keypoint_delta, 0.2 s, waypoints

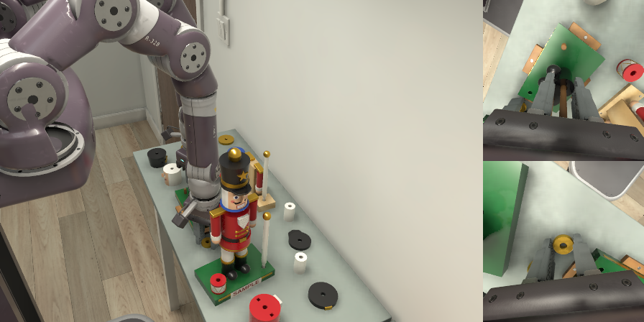R -73 768 721, 1 100 -2, -91 1 41, 31. L -104 710 862, 1 100 -1, 66 0 75, 29. Base. Camera 780, 1 59 81, 100 -1 0

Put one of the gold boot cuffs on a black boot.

R500500500496500502504500498 L500510500498500497504501504
